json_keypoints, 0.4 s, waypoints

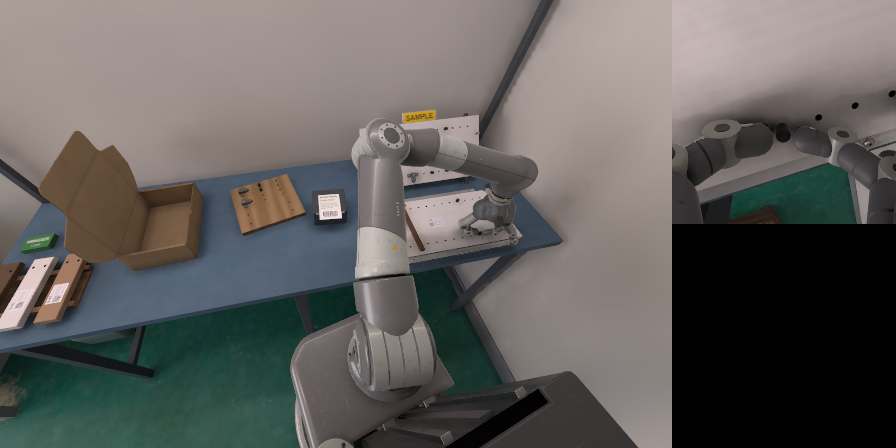R 283 -535 24, -6 -11 -99, -51 -85 12, 14, tips 0 -21 157, 30 99 174, 0 17 160, -30 101 174. Base. Head -23 53. Camera 9 127 747, 56 -24 -79, -39 -92 0
{"arm": {"points": [290.6, -522.3, 143.1, 291.9, -520.7, 21.9, 274.4, -549.8, 26.2], "thumb": [0.0, -20.7, 157.0], "index": [30.3, 98.9, 174.5], "middle": [0.0, 16.9, 159.6], "ring": [-30.3, 100.9, 173.9]}, "base": [0.0, 0.0, 0.000], "head": [-0.398, 0.919]}

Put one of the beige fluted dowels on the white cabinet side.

{"arm": {"points": [290.1, -521.3, 155.3, 293.1, -518.7, 33.9, 274.2, -550.2, 38.5], "thumb": [0.0, -20.9, 158.1], "index": [30.3, 121.9, 159.2], "middle": [0.0, 18.6, 160.0], "ring": [-30.3, 123.3, 157.6]}, "base": [0.1, 0.0, 0.000], "head": [-0.396, 0.919]}
